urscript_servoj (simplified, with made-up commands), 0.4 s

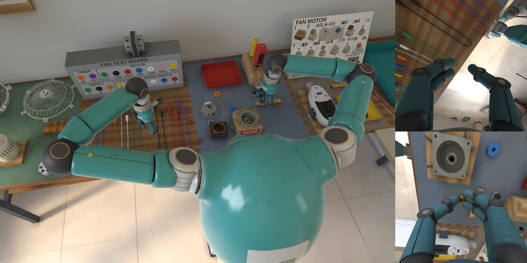R joints 90 64 -67 117 91 -89 59, 425 -163 137, 2 1 -100, 97 23 2, 6, tips 0 -12 145, 12 11 147, -12 10 147. L joints 87 110 -64 134 -71 84 -104, 315 347 202, -2 0 -100, -87 -50 2, 25, tips 0 22 146, 12 -21 147, -12 -20 147. Torso joints 454. Base. Camera -253 233 1068, 52 -7 -85, -15 -99 -1
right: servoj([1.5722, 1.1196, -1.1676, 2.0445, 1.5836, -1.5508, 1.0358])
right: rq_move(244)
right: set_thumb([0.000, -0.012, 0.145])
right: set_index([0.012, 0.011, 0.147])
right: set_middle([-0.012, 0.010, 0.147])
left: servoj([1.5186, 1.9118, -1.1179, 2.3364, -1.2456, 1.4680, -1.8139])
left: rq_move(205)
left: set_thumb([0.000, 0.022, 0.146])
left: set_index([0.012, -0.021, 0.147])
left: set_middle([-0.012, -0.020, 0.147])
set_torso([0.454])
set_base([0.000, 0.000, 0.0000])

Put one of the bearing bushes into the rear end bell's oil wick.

right: servoj([1.6236, 0.9586, -1.2124, 2.1163, 1.5513, -1.5554, 1.4730])
right: rq_move(255)
right: set_thumb([0.000, -0.008, 0.144])
right: set_index([0.012, 0.008, 0.146])
right: set_middle([-0.012, 0.006, 0.145])
left: servoj([1.5197, 1.9114, -1.1168, 2.3375, -1.2450, 1.4688, -1.8119])
left: set_index([0.012, -0.020, 0.146])
left: set_middle([-0.012, -0.019, 0.146])
